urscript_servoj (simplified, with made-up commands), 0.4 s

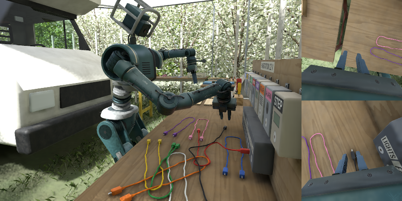R joints 52 9 -48 73 60 -80 -36, 547 27 70, 10 50 -86, 98 -19 0, 28. L joints 27 101 -19 130 96 -80 35, 339 373 226, 20 -1 -98, -2 -100 0, 28. Torso joints 395. Base. Camera 530 -1119 368, -33 93 -18, 94 33 -2
right: servoj([0.9026, 0.1608, -0.8356, 1.2667, 1.0490, -1.3907, -0.6350])
right: rq_move(191)
left: servoj([0.4693, 1.7618, -0.3306, 2.2725, 1.6806, -1.4030, 0.6177])
left: rq_move(189)
set_torso([0.395])
set_base([0.000, 0.000, 0.0000])

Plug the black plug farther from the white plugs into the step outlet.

right: servoj([0.8766, 0.1481, -0.8471, 1.2088, 1.0431, -1.3419, -0.6951])
left: servoj([0.4678, 1.7593, -0.3283, 2.2715, 1.6793, -1.4054, 0.6180])
set_base([0.000, 0.000, 0.0004])
